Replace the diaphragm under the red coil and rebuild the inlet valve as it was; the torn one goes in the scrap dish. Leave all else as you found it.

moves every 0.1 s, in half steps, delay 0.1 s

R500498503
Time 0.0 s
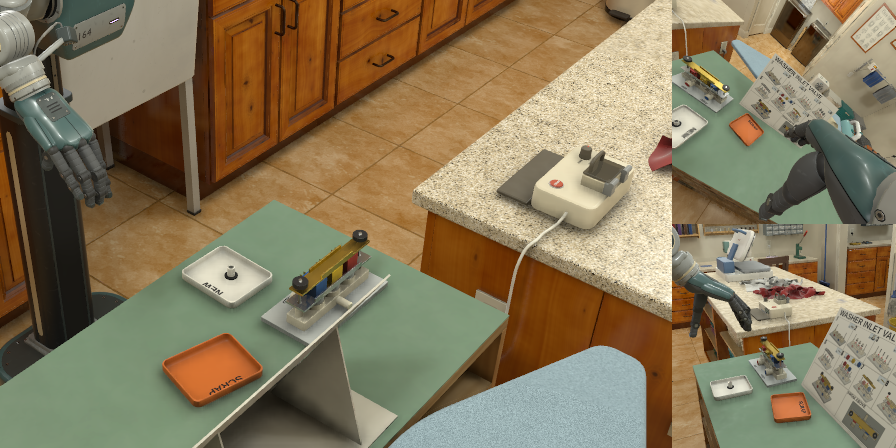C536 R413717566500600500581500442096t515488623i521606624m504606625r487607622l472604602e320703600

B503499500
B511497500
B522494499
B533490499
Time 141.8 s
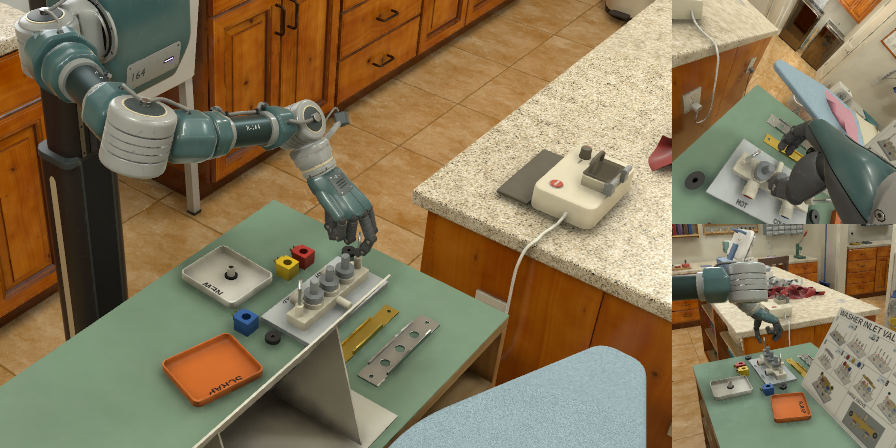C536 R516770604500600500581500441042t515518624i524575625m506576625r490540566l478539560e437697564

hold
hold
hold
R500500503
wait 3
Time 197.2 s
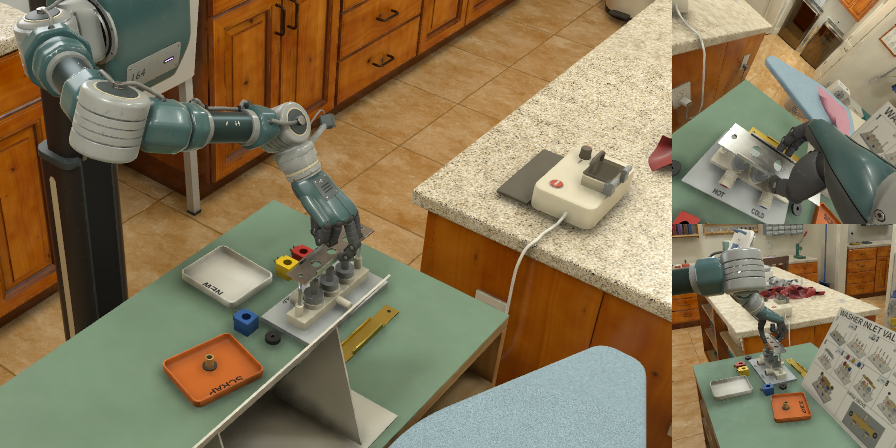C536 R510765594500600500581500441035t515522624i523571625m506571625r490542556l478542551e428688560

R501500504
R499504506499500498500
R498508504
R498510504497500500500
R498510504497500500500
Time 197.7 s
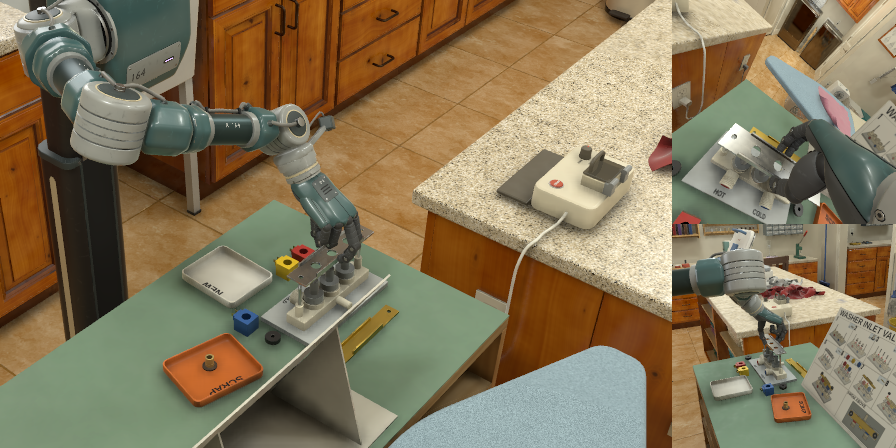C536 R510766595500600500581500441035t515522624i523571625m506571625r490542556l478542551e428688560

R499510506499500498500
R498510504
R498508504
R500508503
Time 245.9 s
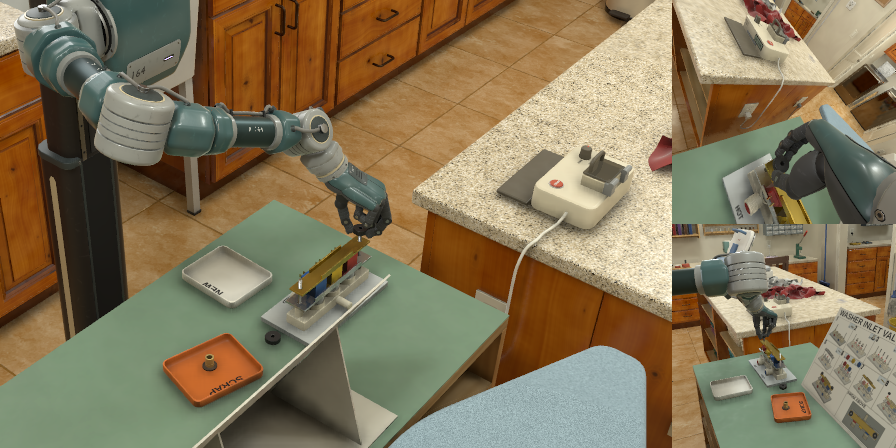C536 R522768612500600500600500498018t515530624i524562625m506563625r490543556l478542550e436691564

R498506504
R498504504
hold
hold
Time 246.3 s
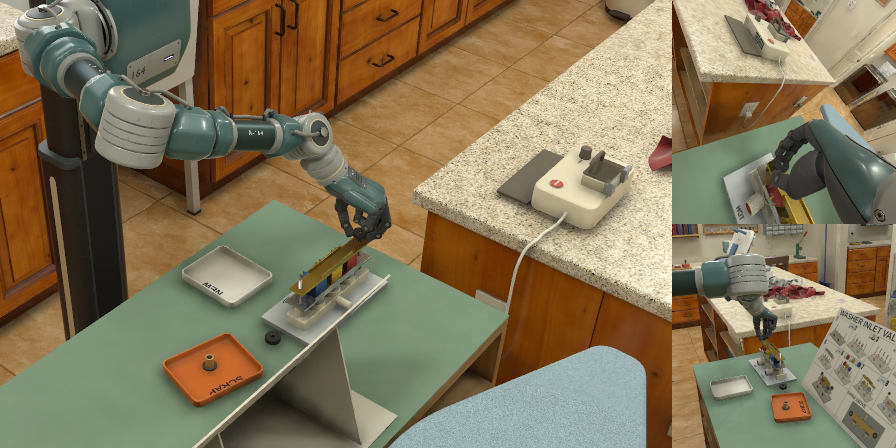C536 R522770612500600500600500498018t515530624i524562625m506563625r490543556l478542550e436692564

hold
R498500504498544501500e521504514
R500500503498586501500
R502500503498612501500t502512497i498490497m500494498e562518546
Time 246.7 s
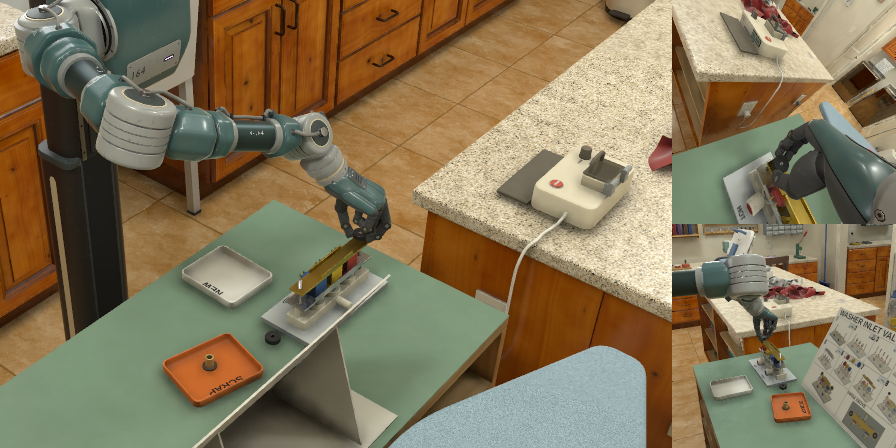C536 R522770612500600500599500487018t515530624i524563626m506564625r490543556l478542550e437692564

R501500502500620500500
R501500502498624501500e579528570
R501500502497626502500t502512497i499493498m500495499
R501500502497626502500t501506499i500497499m500498500e566538580
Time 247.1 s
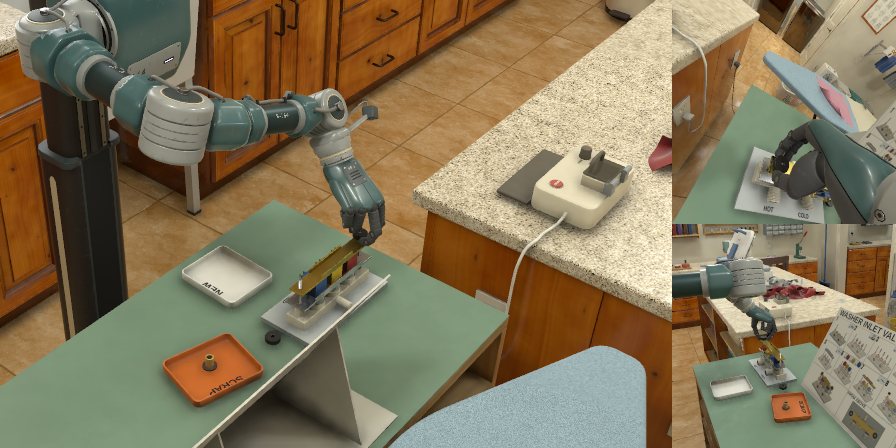C536 R522770612500600501558501418018t514529624i523561625m506563625r490543556l478542550e451697575

R501500502498622501500t501500500i500501500m500501500
R500498503498558501500t501499500i500502500
R498498504498466501500t501499500i500503500m500502499e489484483
R497496502499404498500t501498500i500502500m500502500
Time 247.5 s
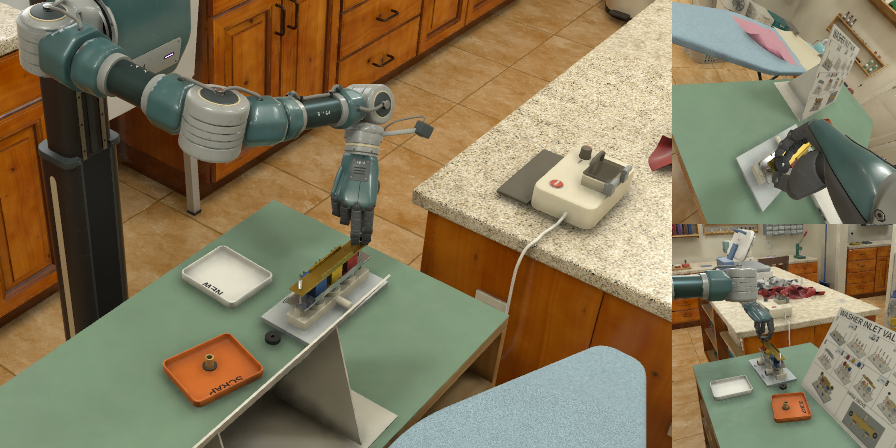C536 R523770612500600501489501401021t514528624i524563625m506565626r490543556l478542550e460704588

R496496501499386498500t500497500i500503500m500503500e448464431
R497496502500386500500
R497496502502386499500i500504500r500499502l500499502e431472432
R497496502502386499500t501500500r500499504l500499503
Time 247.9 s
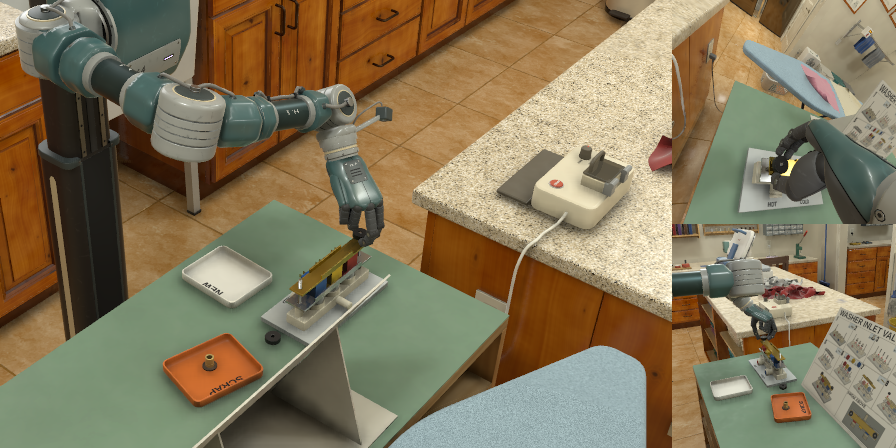C536 R522770612499600500559500419027t514525624i524566625m506568625r490543556l478542550e451697576

R498498501502386499500t501500500r500497505l501498506e432482447
R500498503502396499500r500499506l501499503
R501498502502412499500r500500504l501498504e467468480
R498500501502424499500r500501503l501498503
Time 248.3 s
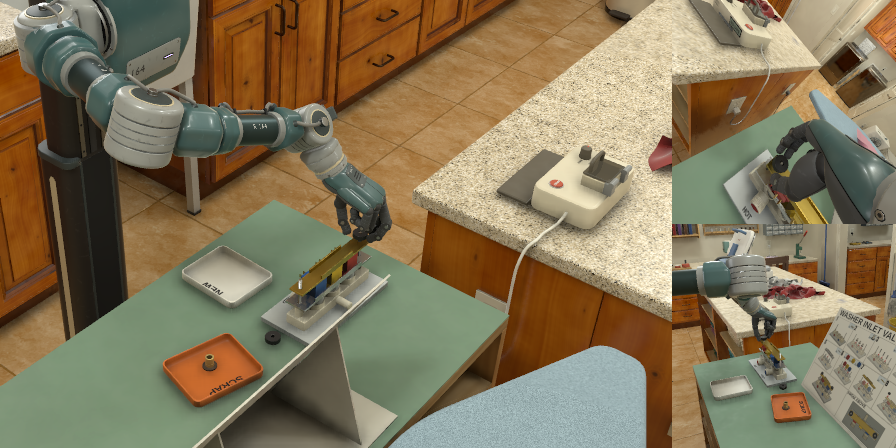C536 R522769612499600499599501487029t515525624i524569625m506569625r490540561l478540555e437692565

R501498502502432499500r500500502
R502496499502440499500r500500502l500500502
R503498498502446499500
R503498500502446499500r500499501e486562486
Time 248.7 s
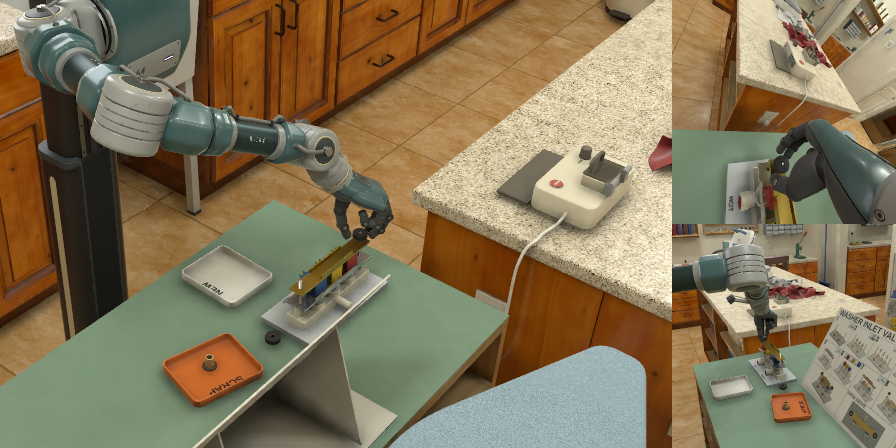C536 R521770612499600499593501537029t515525624i524569625m506569625r490541565l479538559e435687564

R501500502500440500500r500499501
R498502501500430500500e498612501
R500500503499420498500e511618517
R497502500500408500500
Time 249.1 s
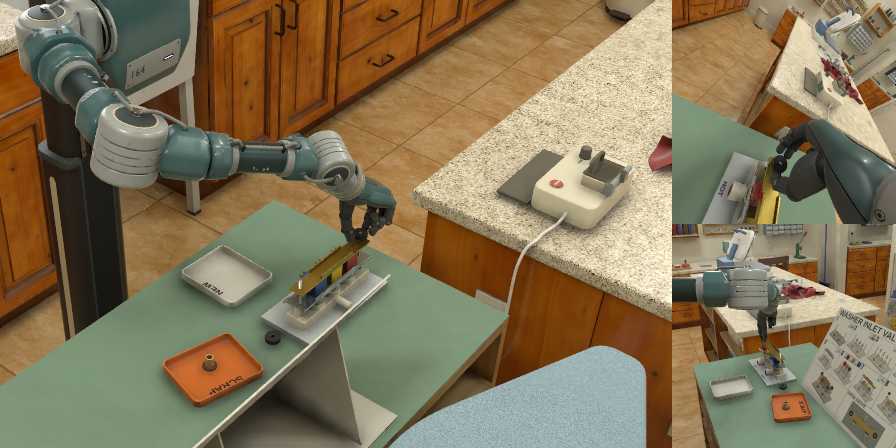C536 R522769612500600500569500572029t515525624i524569625m506569625r490540566l479539559e434703562

R500500500500396500500
R502500503500388500500
R501500504500384500500
R500500503500384500500e597478599
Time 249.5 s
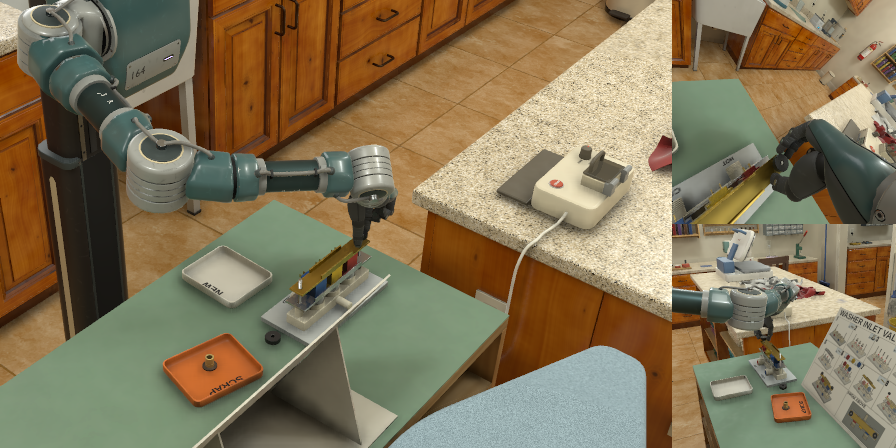C536 R522770611500600500504500600029t515525624i524569625m506569625r490540566l479539559e445715572

R501500502499384498500i500499500m500499500
R503498500496384498500t500504500i500495500m500495500
R500500503496384501500
R500498503496414501500t500504500i500495500m500495500
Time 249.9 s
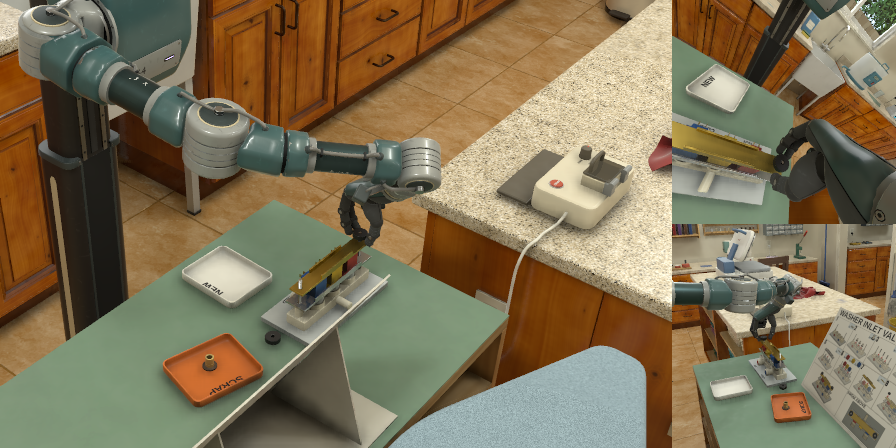C536 R522770611501600502429499570027t515526624i524567625m506567626r490540566l479539559e463711593

R500496500496458501500t500504500i499500500m500500499
Rt500501500i499498500m500499500
R498498497t500505498i499495498m500496498r500500499l500500499
Rt501509497i499492498m500492498r500500497l501500497
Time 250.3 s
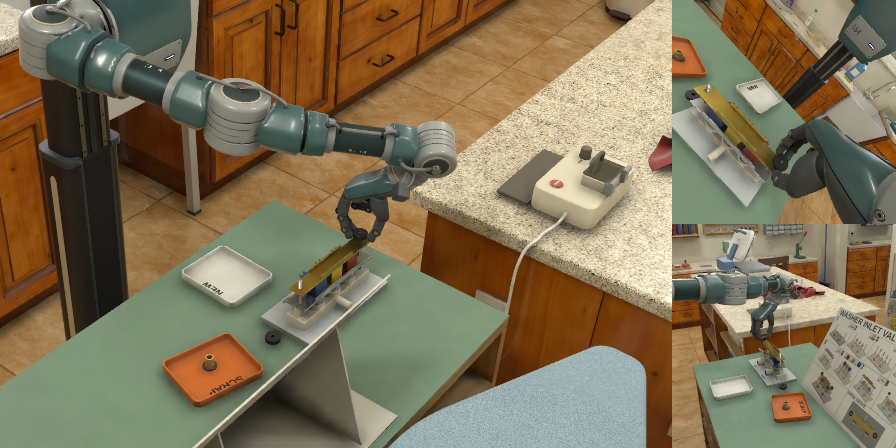C536 R522770612500600501407499538021t515529624i523566626m506565625r490540566l479539559e468710604

R497500500497532500500t501513496i499491497m500492497e491498482
R497500500497580500500t501512497i499492498r500500497
R494498499499612498500r500500497l501501497
R494498499499624498500e419518378
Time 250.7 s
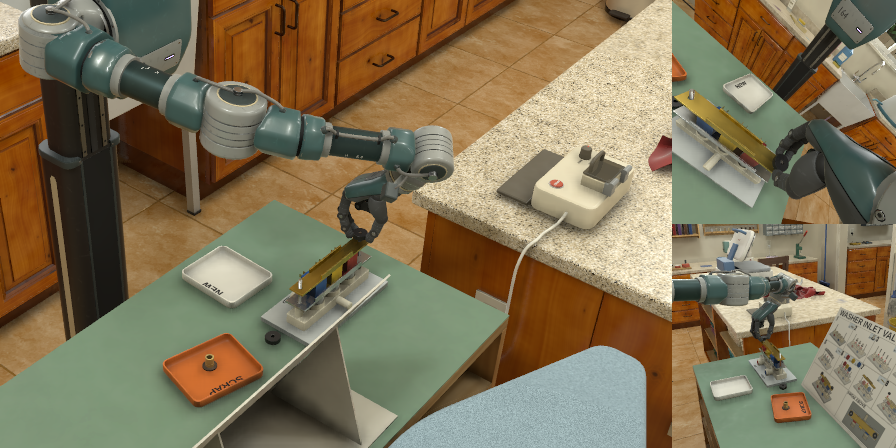C536 R522770612500600500420500560018t515531624i524564625m506563625r490540563l479539557e465710598

R496498501500626500500r500500497
R497498502500628500500i499494498r500500497l500500498e401508395
R495498504500624500500
R495498504500620497500e412478424
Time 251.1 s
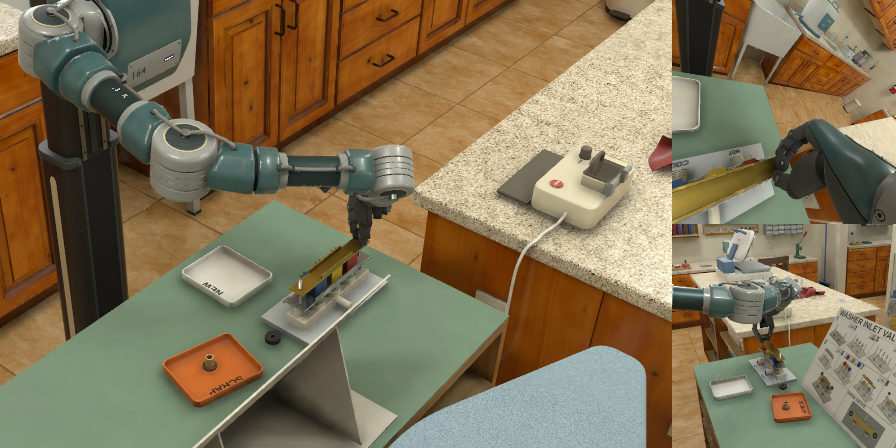C536 R522770612500600499495501600018t514530624i524564625m506563625r490540560l479540554e447714574

R497498505502606499500t504512496r500501498l500501499e437444446
R498496507503584498500e464416467
R498498507502568499500e488416484
R498498507500562500500r499501499l500501499
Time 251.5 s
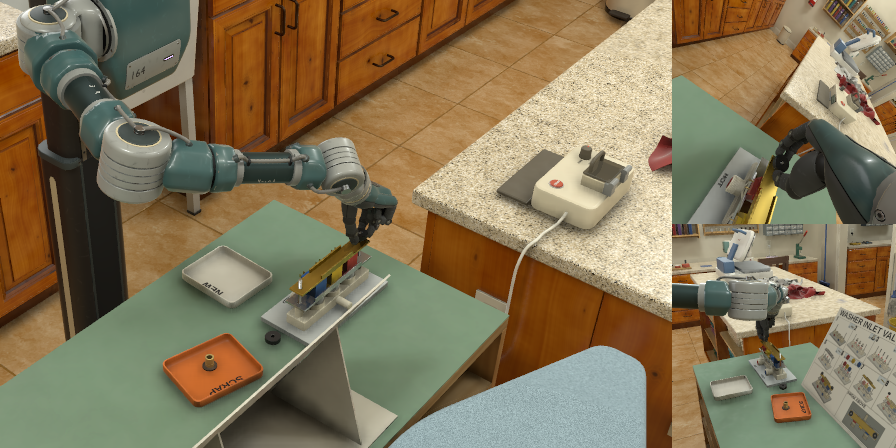C536 R522770612500600500564500577018t514530624i524564625m506564625r491541557l479540552e434703563

R498498507500560500500e506426508
R498498507500556500500e514422517
R496496508500552500500r500502499
R496498508500550500500
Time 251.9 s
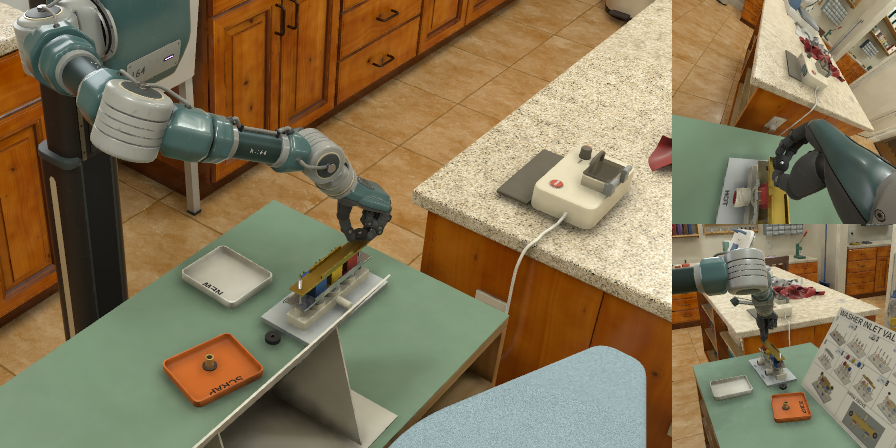C536 R522771611500600499590501543018t514530623i524564625m506563625r490541557l478541551e435687564

R496498508502550499500e507498505
R496498508500560500500e512514506
R499498508500580500500e522522511
R501498507500596500500
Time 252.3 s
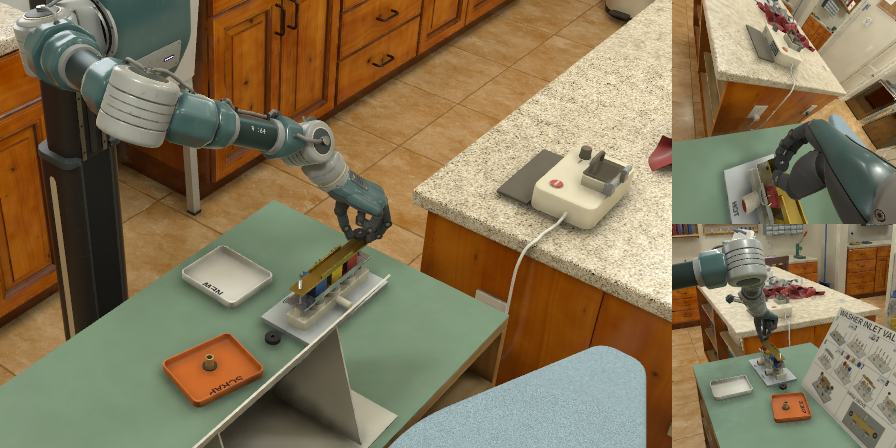C536 R522770611499600500600501506018t515531623i524564625m506564625r490543556l478541551e437685566

R501498507500610500500e559524542
R502498506498620501500
R502498506497624500500e577524572
R502498506497626500500t504513497
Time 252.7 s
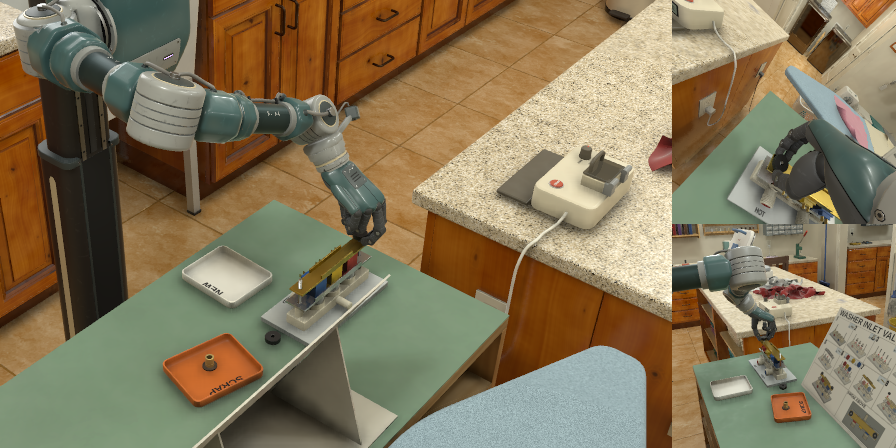C536 R522771612499600501577501436018t515530623i524564625m506563625r490543556l478541551e448690573

R502498503497626500500e562534576
R502498503498626501500t503510498i499495499m500495498
R505496503497624500500t501504499i500498500m500498500
R502498503497614500500t500500499i500501500m500501500e528584557
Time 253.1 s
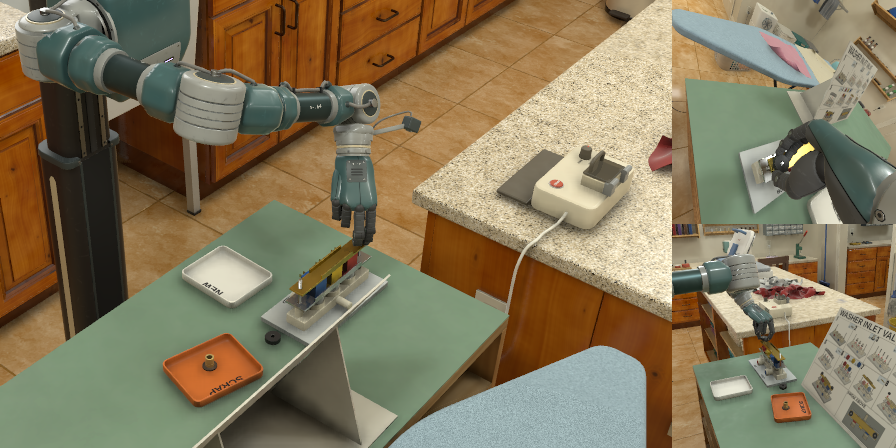C536 R522771612500600501497501400018t515530624i524563625m506563625r490543556l478541551e461698588

R500498503499536498500t501499500i500501500m500501500
R497500502500444500500t501498500i500502500m500500499e480488468
R497496502499388498500t500497500i500503500m500501499
R497496502500376500500
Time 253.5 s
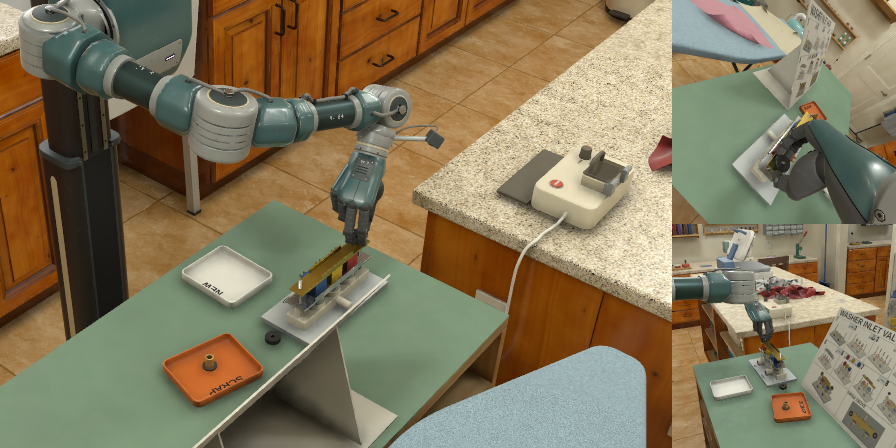C536 R522770612500600500472500404022t515529624i524565625m506566626r490543556l478541551e462705591

R497498502500376500500
R497496502502378499500
R497498502502376499500m500501500r500499501l500499501e426472426
R497498502502378499500m500502500r500500503l501498503
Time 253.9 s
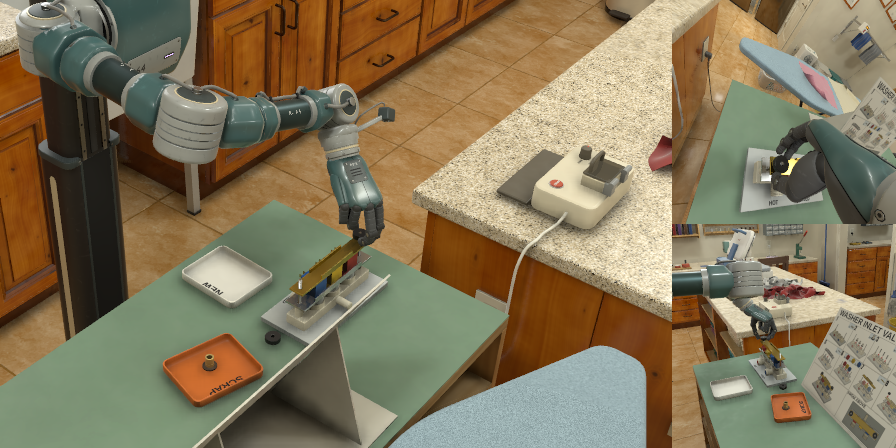C536 R522770612499600500557500418026t514526623i524568625m506567625r490543556l478541551e451698576

R498496504502386499500t500499501i500501500r500499504l500498505e427480443
R498496504502394499500r500499503e442478459
R500498503502408499500r500497504
R501498502503426498500r500498504l501500502
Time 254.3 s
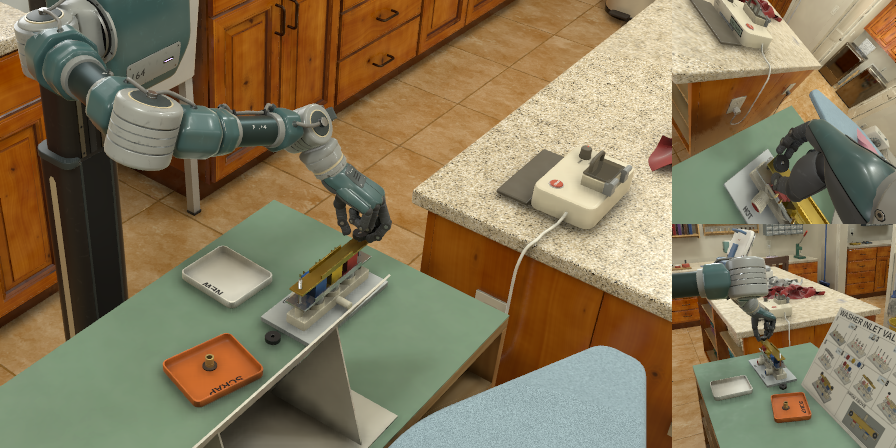C536 R521770612499600499599501488028t514525624i524568625m506569625r490542560l478539555e437693565

R500500500503438500500l501500502
R502498499502442499500r500500502
R503498500502444499500r500500502l500500502
R501500502500442500500e490560490
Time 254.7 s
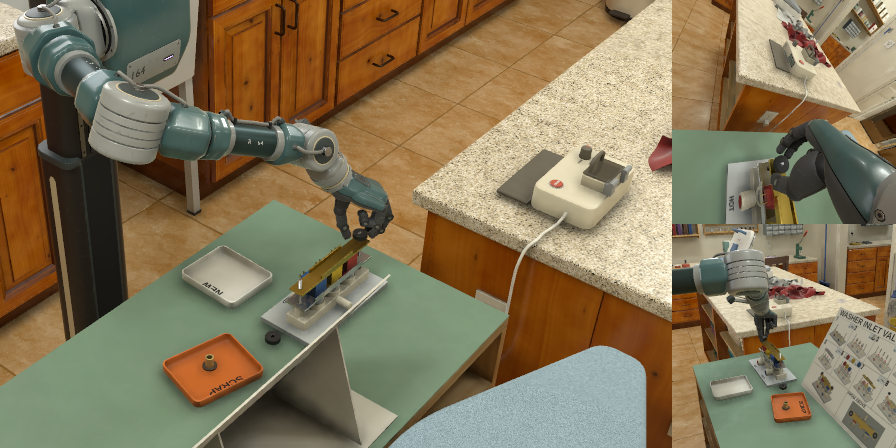C536 R521770612500600499593501537028t514525624i524569625m506569625r490540564l479539558e434690563

R501500502500438500500e492590493
R497500500502436499500t501499500e498592501
R498500501502434499500r500501501
R500500503499420498500
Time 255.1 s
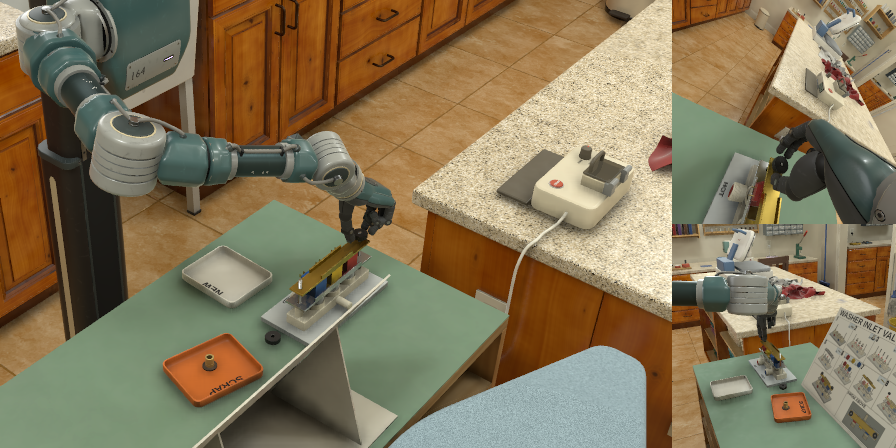C536 R522770612500600500569500572029t514525624i524569625m506569625r490540565l478539559e433704562

R501500502499404498500
R501500502500392500500
R501502502500382500500e597506587
R501502502497376500500
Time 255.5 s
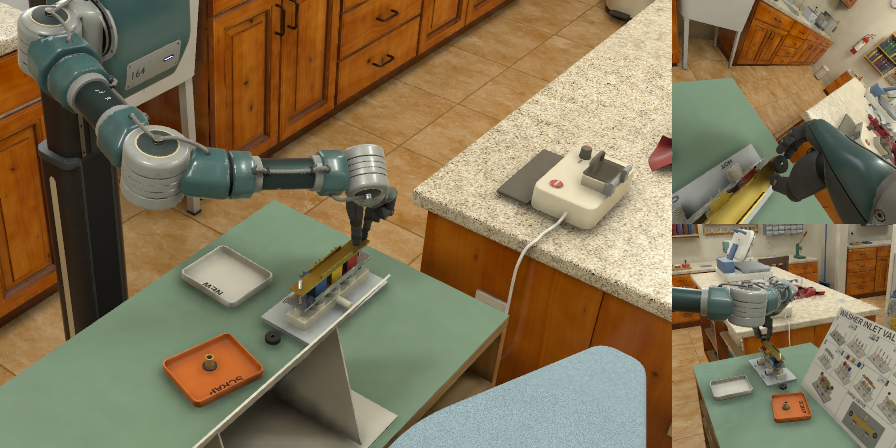C536 R522770612500600501511499599029t515524624i524569625m506569625r490541566l478539559e443712570

R500500503497374500500t500501500i500499500
R500500503497376500500t500505500i500495500m500496500
R500500503497378500500e573482621
R498498501496410501500t500505500i500495500m500496500
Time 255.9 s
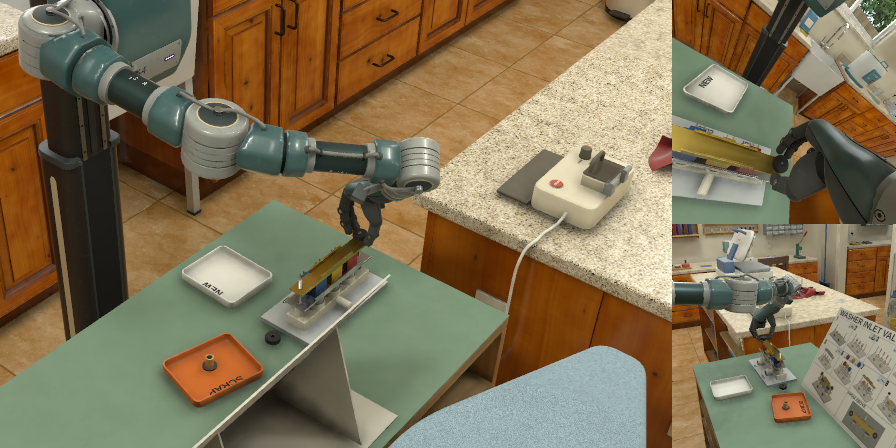C536 R522770612501600502430499571027t515526624i524567625m506568625r490541566l478539559e462711592

R500496500496458501500t499500500m500496500
Rt500499500i500499500m500496501
Rt500502499i499497499m500501500
R497500500t501508498i499495498m500498498r500500499
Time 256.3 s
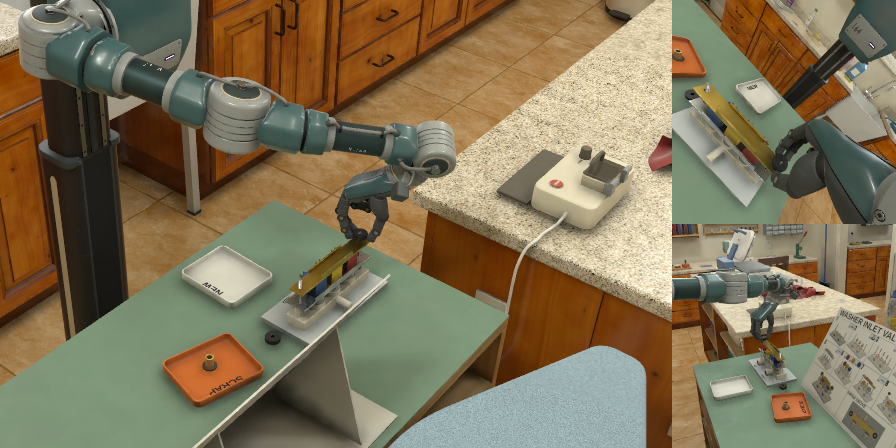C536 R522770612500600501407499538022t515528625i524565626m506564626r490541566l478539559e468709603

R497500500497536500500t501513497i499492498m500496498r500500497l501500497
R497500502497584500500t501511497m500495498
R496500501500614500500t501509498i499493499m500496499r500500497e443512399
R494500502500624500500t501510497i498493498r500500497l501500498
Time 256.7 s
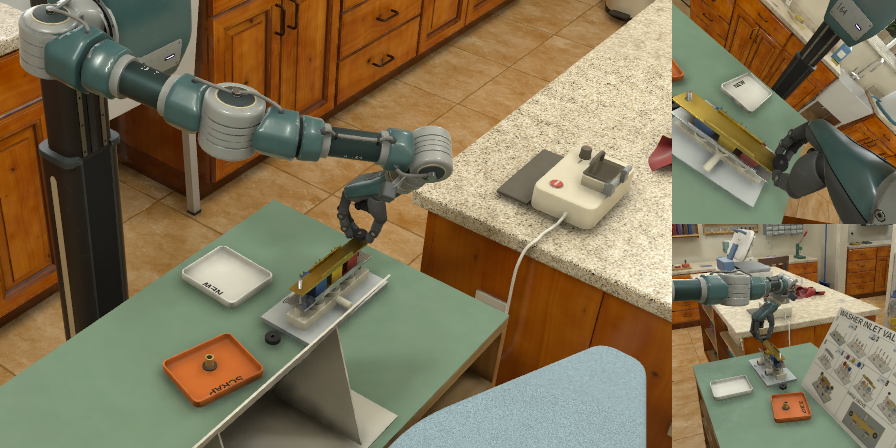C536 R522770612500600500421500562019t515530624i525564626m507564625r490540564l479539557e465710596

R494498502500626500500t502511497m499495498l501500498
R495498504502624499500t503513496i498493497r500500497l500500498e402508396
R497498505502618499500i499493498r500500497l500500498
R497498505502612499500t503514496l500500498e421478432
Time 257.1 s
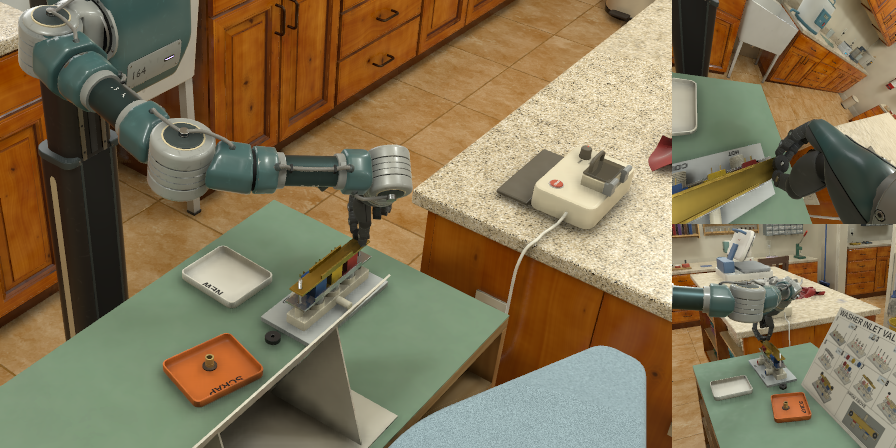C536 R522771612500600499498501600018t514530624i524563625m506564625r490540561l479539555e447712573

R498498507500600497500r500501497l500501498e437462450
R496498508500582497500
R496498508500570500500e478450482
R498498507500564500500t504513496r499501499l500501499e494442492
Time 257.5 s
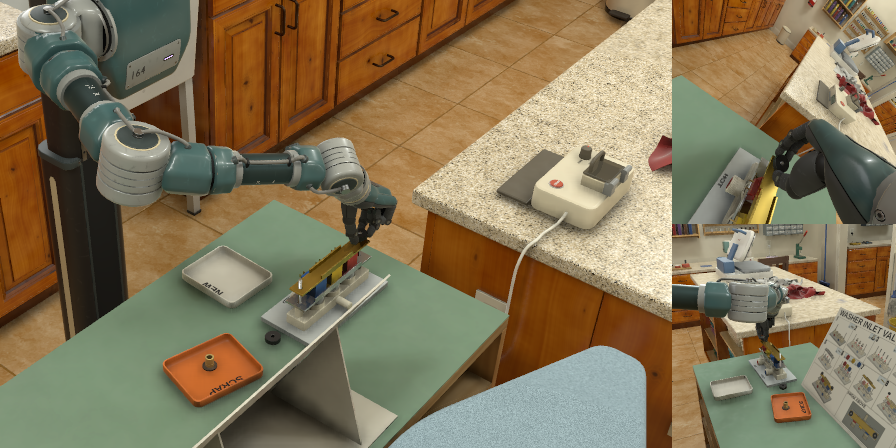C536 R522770612500600500564500576018t513530624i524563625m506564625r491541558l479540552e433706562

R498498507500564500500e496460495
R496498508500564500500
R497500510500564500500t505513497r500501499l500501499
R499500508497564500500
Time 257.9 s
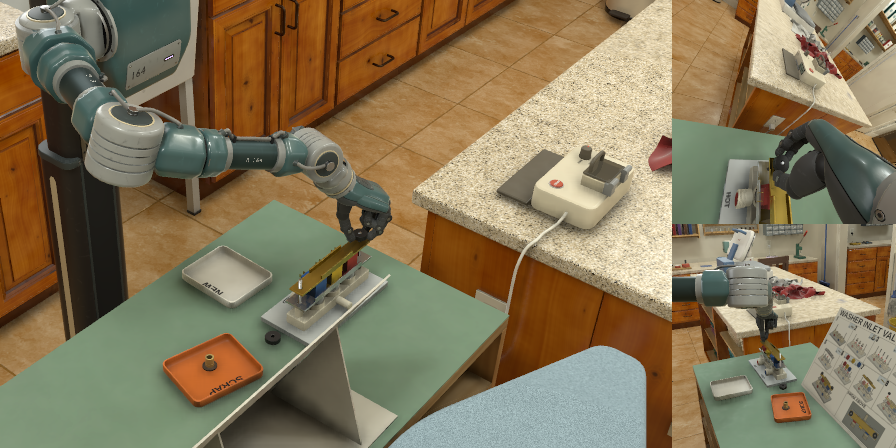C536 R522770612499600500592500539018t513531624i524563625m506564625r490542557l478541551e432697561

R499498508497574500500
R499500508497590500500
R501500507498602501500e543564532
R502500509498612501500
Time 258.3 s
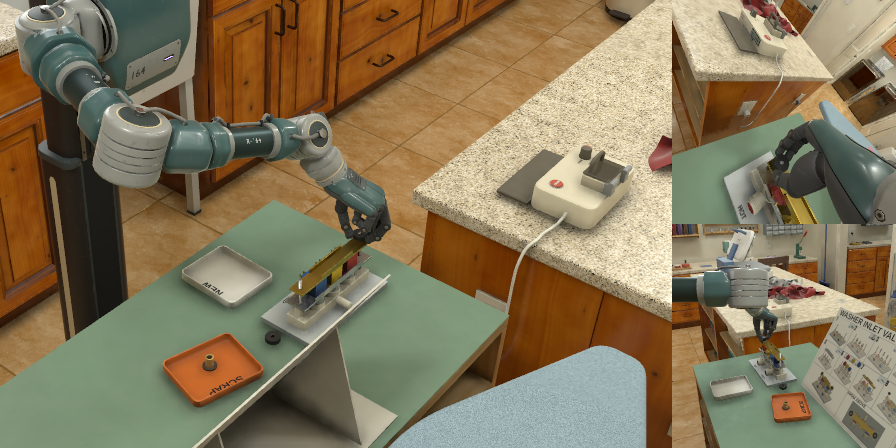C536 R522771612500600500599500485018t514531624i524564626m506564625r490542556l478542551e435700563

R502500506497620500500e574544564
R502500506496624501500
R502500506497626502500e577530584
R502500506498624501500e577502587
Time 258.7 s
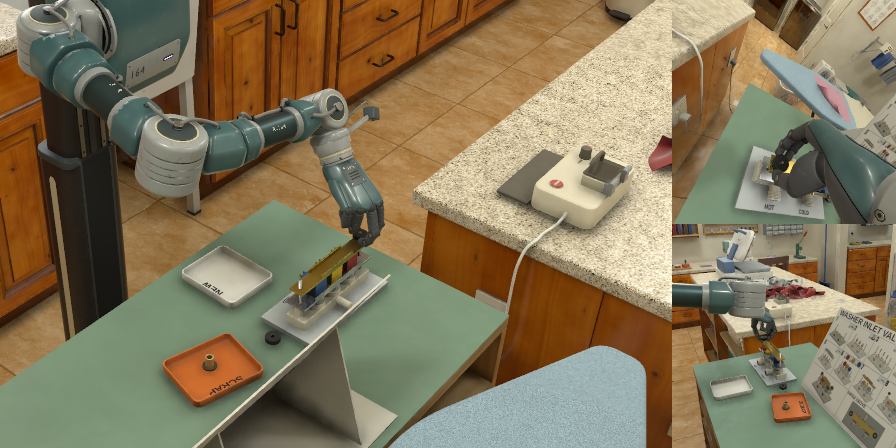C536 R522771612500600501555501416018t515531624i524564626m506564625r490542556l478542551e449710575

R501500504497624502500t502509498i499494498m500497499e570470585
R502498503497624502500t500502500i500499500m500499500e557480582
R502498503497596502500t500499500i500501500m500501500e537494563
R500498503498506501500t501499500i500502500m500501500
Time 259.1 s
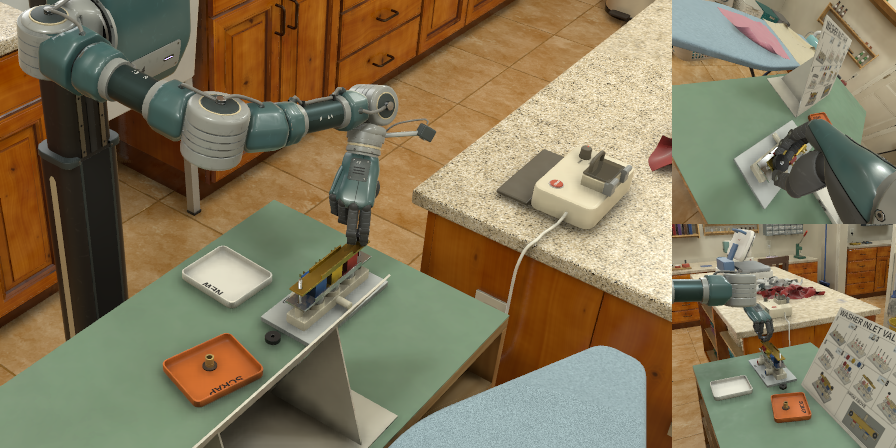C536 R522771612500600501469501405019t514530624i524564626m506565625r490542556l478542551e462708591

R498496504499422498500t501498500i500502500m500501500e483456462
R497496502499382498500t501497500i500502500m500502500
R497496502500376500500t500496500i500503500m500502499
R497496502501376502500i500502500m500502499
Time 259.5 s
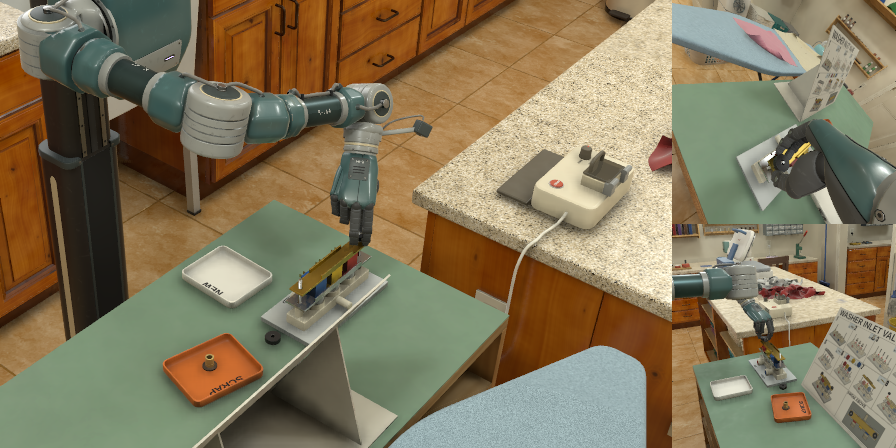C536 R522770612500600500500500400024t515528624i524567626m505567625r490542556l478542551e460702587

R497496502500376500500m501500500r500500503l500498504
R497498502502376499500i499500500r500499504l500499503e423476426
R497498502502380499500m501500501r500498507l501498506
R497498502502388499500l501500503e435480450
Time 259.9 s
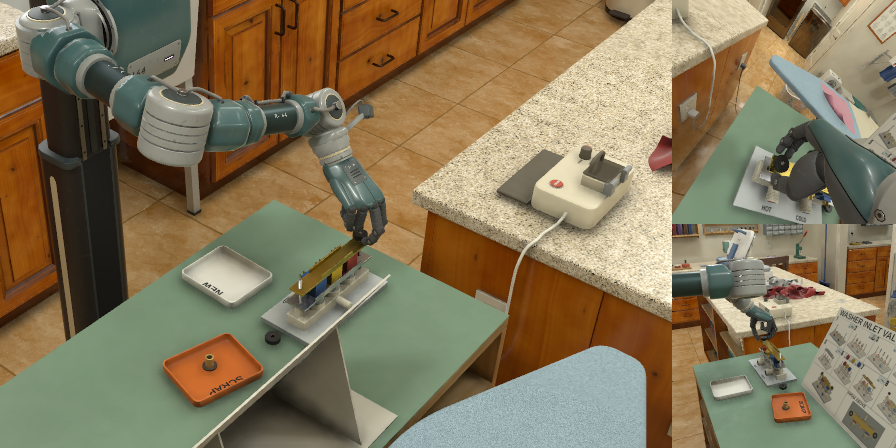C536 R522770613499600500579500438028t515526624i524569626m506569625r490542558l478540553e446696571

R500500503502398499500r500500503l500500503
R501498502502414499500r500500502l500500502
R501500502502430499500r500500502
R501498502502442499500
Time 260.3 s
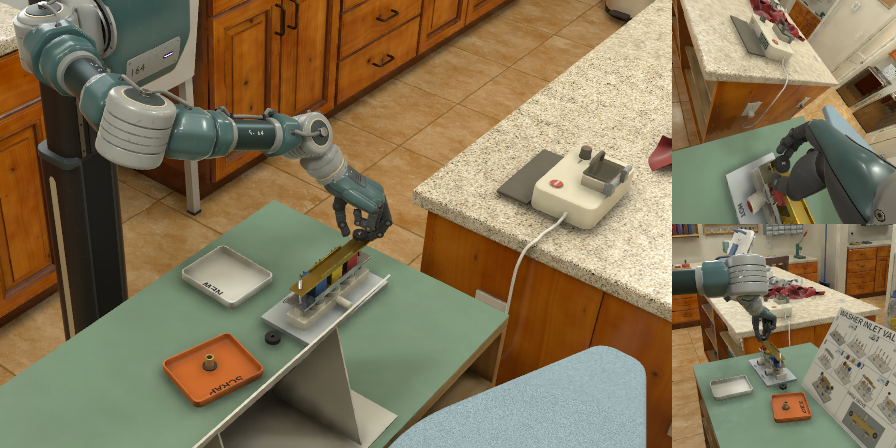C536 R521770613499600499600501508028t515526624i523569626m507569626r490541563l478540557e435692563

R500500500502446499500
R502498499502444499500r500500501l500500501
R502498499500440500500e490568490
R501500502500438500500e489598493
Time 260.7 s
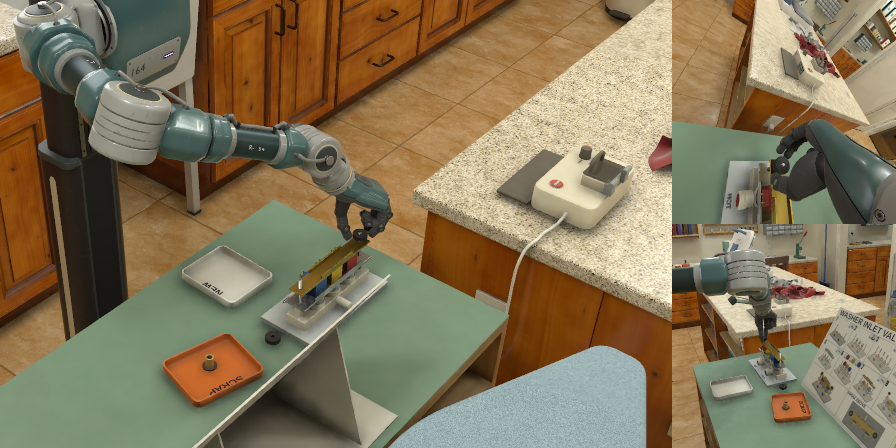C536 R522770612500600500588500547028t515525624i523569626m507569626r490541565l478540558e434691563

R498502501502438499500l501499501e497600502
R498498501502432499500
R497500502500416500500
R500500503499402498500
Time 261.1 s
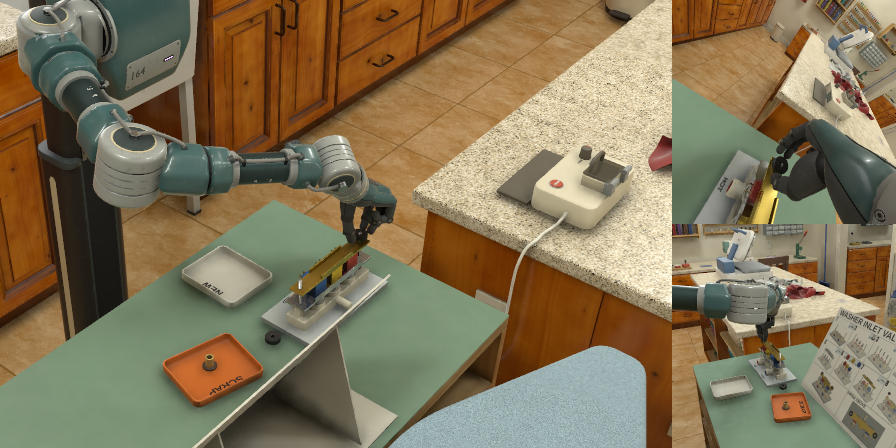C536 R522770612500600500558500581028t515525624i523569626m507569626r490541566l479539560e434708563

R502502503499388498500
R501502502498380501500e598502591
R501502504498376501500
R502500503497374500500t500502500i500497500m500497500
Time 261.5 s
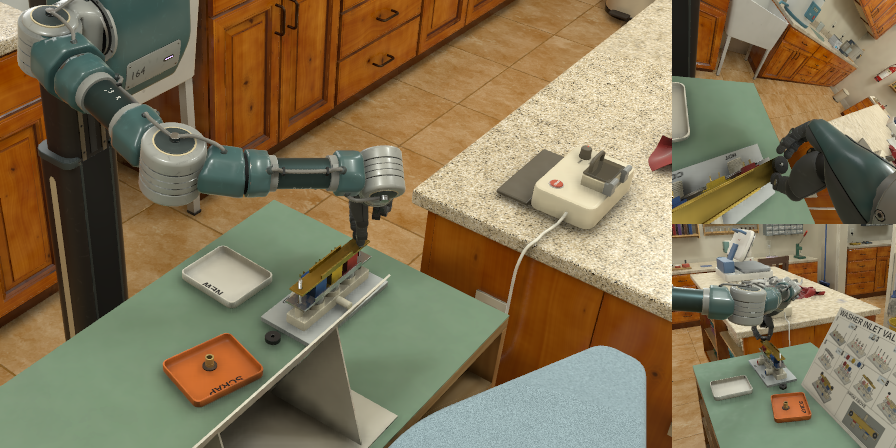C536 R522770612500600501485499599028t515525624i523569626m507569626r490541566l479539560e449713576

R500502503497374500500t500505500i500494500m500494500
R498500501497380500500i500494500e568478615
R498498501496420501500t500502500i500494500m500494500
R500496500496468501500t501504499i500497499m500499499
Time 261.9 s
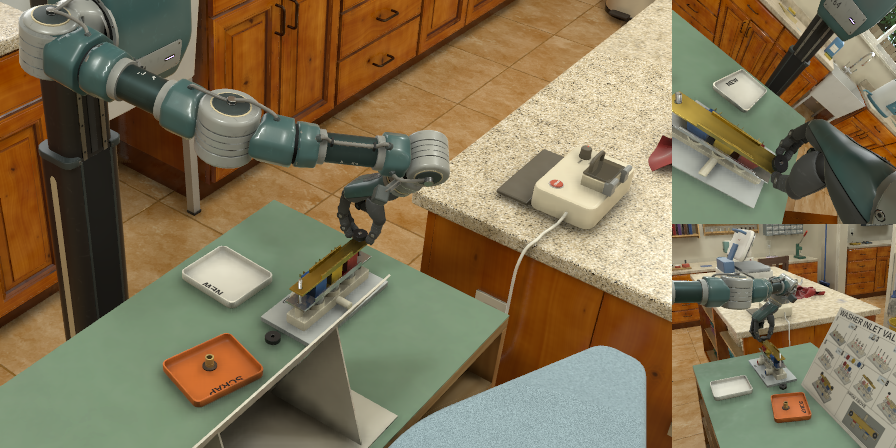C536 R522771612501600502414499551022t515528625i524564626m507564626r490541566l479539560e466710599

R498498497t501509498i499494498m499497498r500500498l500501498
Rt501514496i499491497m499496497r500500497l501500497
R496498498497504500500
R497498500497544500500t502514496i499489497m500494498r500500497l501500497
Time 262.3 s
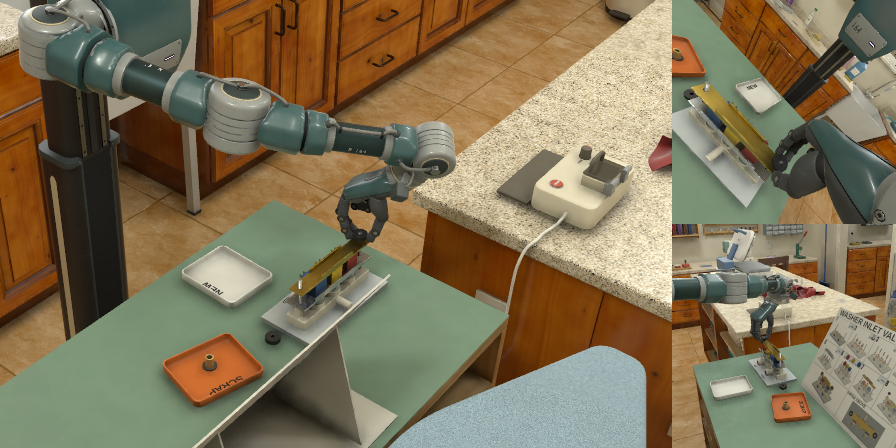C536 R522771613500600501408499538019t515530624i524565626m506562625r490541564l479539558e468709603

R494498499497592500500r500500497
R494498499499618498500m500496499l500500498e437514392
R494498499500624500500r500500497l500500498
R493498501500626500500
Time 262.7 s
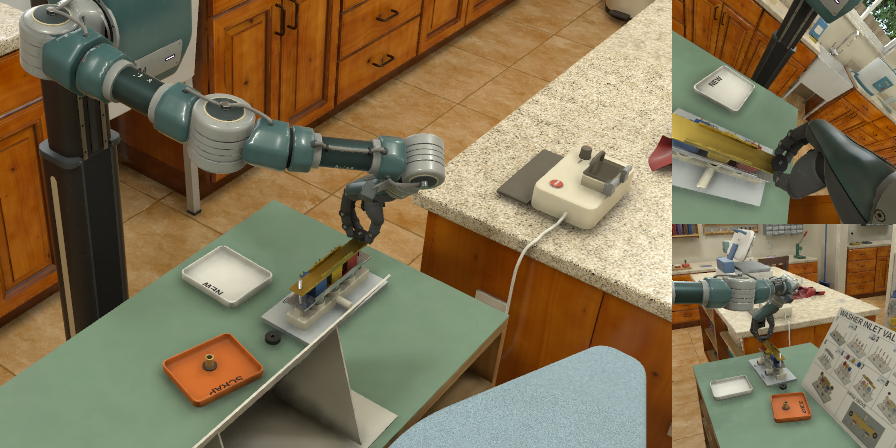C536 R522771612500600499439501580017t512530624i525563626m506561624r490540561l479539555e460711589

R494498502500626500500t506514496r500501497l500501498e399510399
R492496503502620499500
R494496505502610499500t508514496l500501498e419476434
R493498508502596499500r499501498e443460454
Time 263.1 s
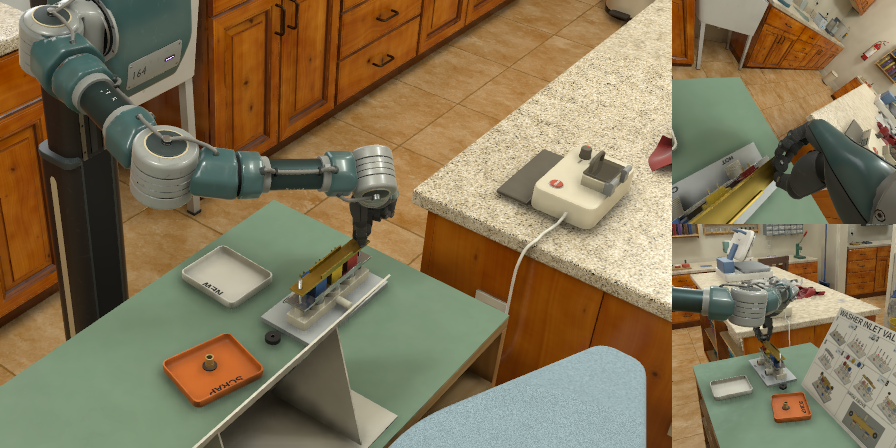C536 R522771612500600499523501597017t511530624i525563626m506561624r490541558l479540553e441713569

R495496509502578499500e466444470
R495496509502566499500
R496498508500562500500t508514497i497490497r500502499l500501499
R496498508500560500500e513406510
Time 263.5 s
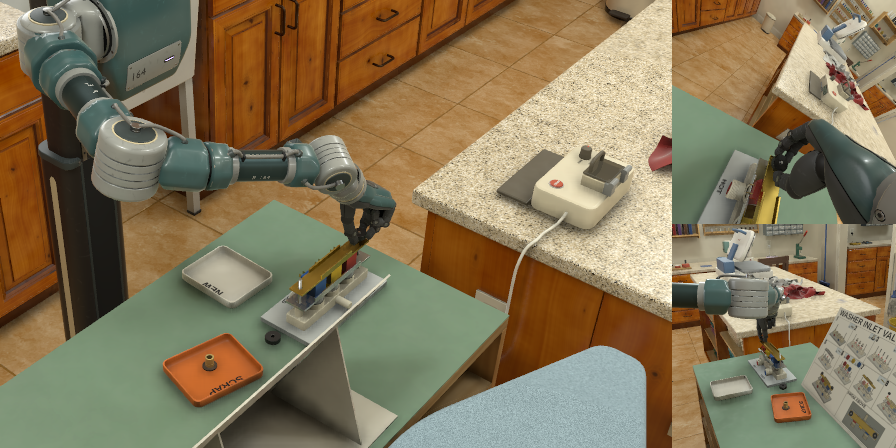C536 R522771612500600500574500568017t513530624i525563626m506561624r490542556l479541551e433703562

R496498508500558500500e521412517
R497498510500556500500e517452515
R497498510500556500500e507492505
R497498510500556500500t506515495m500498499e508510504
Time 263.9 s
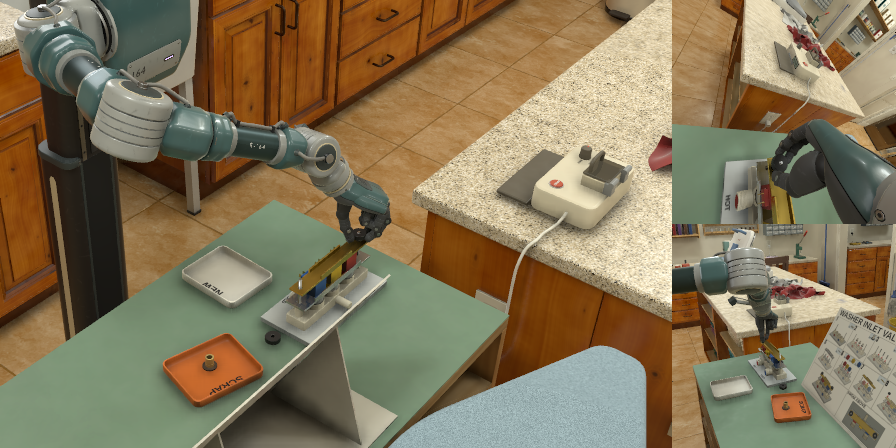C536 R522771611500600499595501531017t514530625i523564626m506561624r490543556l478542550e435689563

R499498511500572500500e516522508
R499498511500592500500e535524521
R502498512499606498500e551524536
R503498510499616498500e571522554
